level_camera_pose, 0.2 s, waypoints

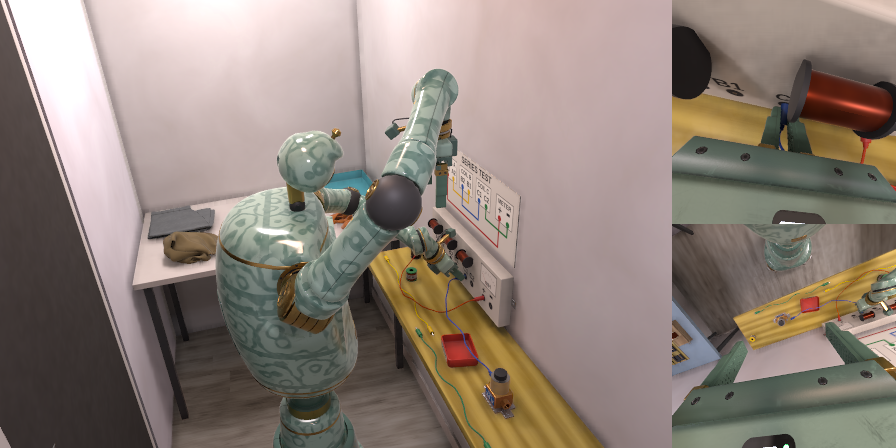R 169 485 1056, 0 100 0, -8 0 100, 110. L 320 988 1475, 63 76 17, 25 1 -97, 11. Base. Camera 1072, -4 46 89, 100 8 0
R542621514500600500492500600110 L580747619563576517525501403011 B500500500

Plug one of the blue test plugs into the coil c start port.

L580747619563576517525501403021
